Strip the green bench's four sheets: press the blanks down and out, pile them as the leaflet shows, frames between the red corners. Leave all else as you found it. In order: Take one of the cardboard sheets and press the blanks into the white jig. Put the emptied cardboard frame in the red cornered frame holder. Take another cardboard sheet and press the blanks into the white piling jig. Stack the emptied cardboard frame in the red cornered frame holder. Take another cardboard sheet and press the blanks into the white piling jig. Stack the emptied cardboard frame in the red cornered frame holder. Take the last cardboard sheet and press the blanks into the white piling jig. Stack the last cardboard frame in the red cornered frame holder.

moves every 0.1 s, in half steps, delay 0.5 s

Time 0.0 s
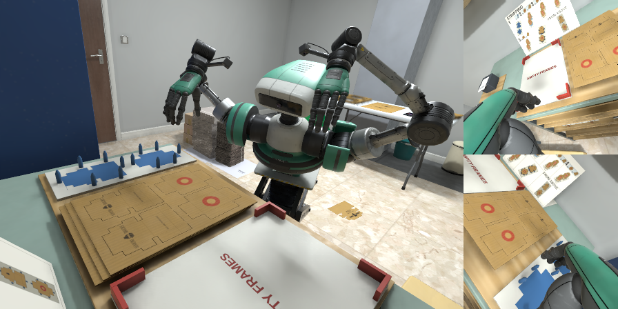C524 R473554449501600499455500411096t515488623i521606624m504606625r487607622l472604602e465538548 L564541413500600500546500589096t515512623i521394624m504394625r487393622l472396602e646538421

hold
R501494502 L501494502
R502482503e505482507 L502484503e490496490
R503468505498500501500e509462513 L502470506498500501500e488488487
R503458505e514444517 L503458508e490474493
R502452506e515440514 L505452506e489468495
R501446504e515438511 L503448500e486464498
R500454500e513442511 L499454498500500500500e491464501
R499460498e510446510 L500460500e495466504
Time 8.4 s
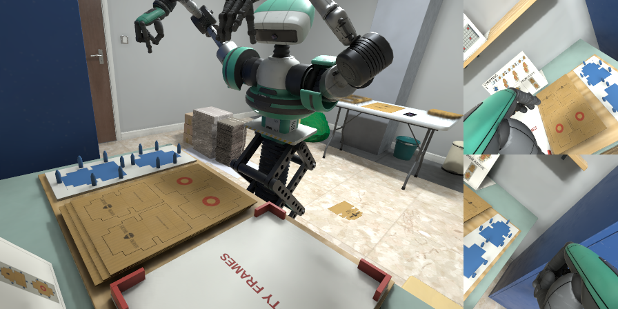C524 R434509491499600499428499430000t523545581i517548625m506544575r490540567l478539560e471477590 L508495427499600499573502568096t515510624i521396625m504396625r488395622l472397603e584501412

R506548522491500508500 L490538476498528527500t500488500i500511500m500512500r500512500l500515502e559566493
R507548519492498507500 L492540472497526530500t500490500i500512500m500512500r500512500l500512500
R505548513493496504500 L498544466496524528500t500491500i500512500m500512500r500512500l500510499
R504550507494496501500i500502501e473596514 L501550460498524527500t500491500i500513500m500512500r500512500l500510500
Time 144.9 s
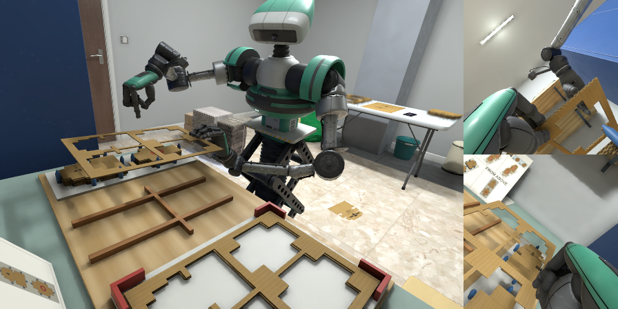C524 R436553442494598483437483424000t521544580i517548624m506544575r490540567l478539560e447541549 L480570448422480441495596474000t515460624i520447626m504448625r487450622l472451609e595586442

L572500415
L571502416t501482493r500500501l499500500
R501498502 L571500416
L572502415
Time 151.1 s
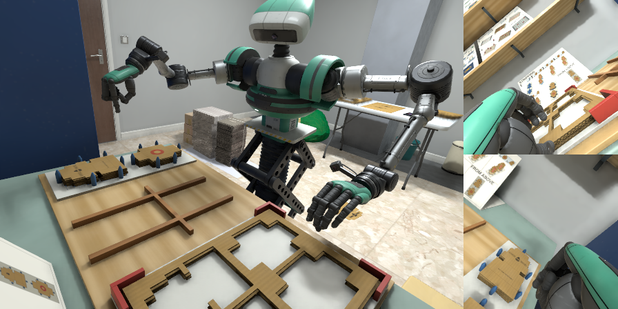C524 R423550440494598482437482424000t521544580i517548624m506544575r490540567l478539560e447539547 L557582363440567457555574539032t515477624i521431625m503430626r488431622l472429609e646513434

L536462532497500507500
L520478518
L506492506
hold
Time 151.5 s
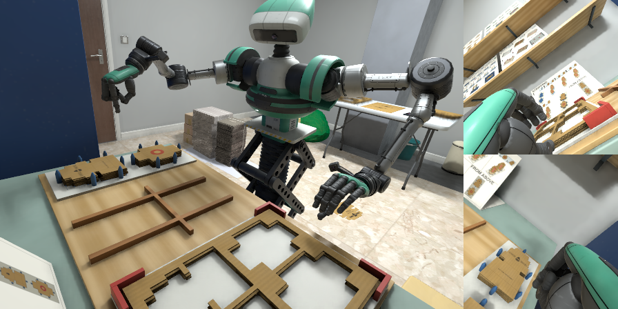C524 R423551440494598482437482424000t521544580i517548624m506544575r490540567l478539560e447539547 L563580372433554449541584536031t515476625i521430626m504430626r488430622l472428609e647510436

L499500498498500501500
hold
hold
hold
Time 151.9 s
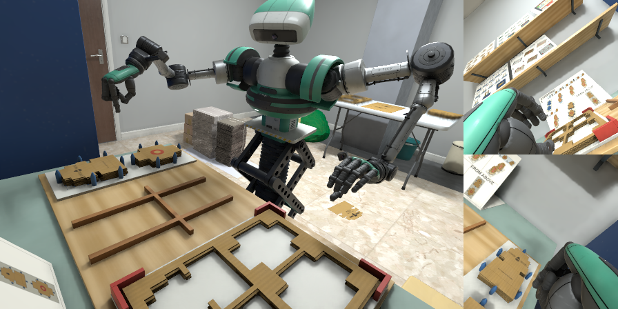C524 R423550440494598482437482424000t521544580i517548624m506544575r490540567l478539560e447539547 L570572379431550447537587534031t515476625i521430626m504430626r488430622l472428609e648501442

hold
hold
hold
hold
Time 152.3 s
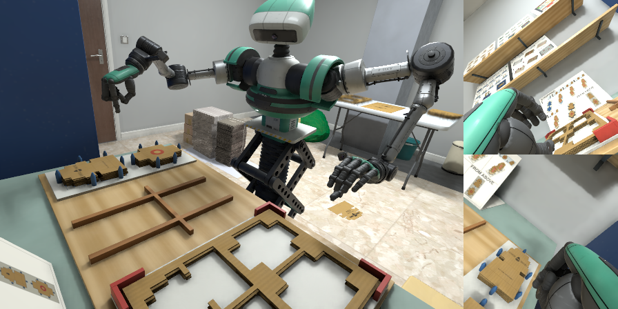C524 R423551440494598482437482424000t521544580i517548624m506544575r490540567l478539560e447539547 L570572379431549447536587533031t515476625i521430626m504430626r488430622l472428609e648501441

hold
hold
hold
hold
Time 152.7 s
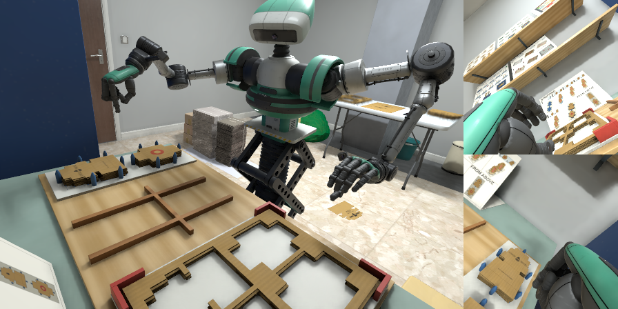C524 R423551440494598482437482424000t521544580i517548624m506544575r490540567l478539560e447539547 L570572379431549447536587533031t515476625i521430626m504430626r488430622l472428609e648501441

hold
hold
hold
hold
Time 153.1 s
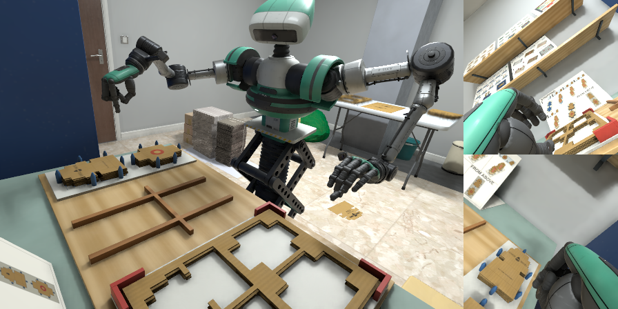C524 R423551440494598482437482424000t521544580i517548624m506544575r490540567l478539560e447539547 L570572379431549447536587533031t515476625i521430626m504430626r488430622l472428609e648501441

done
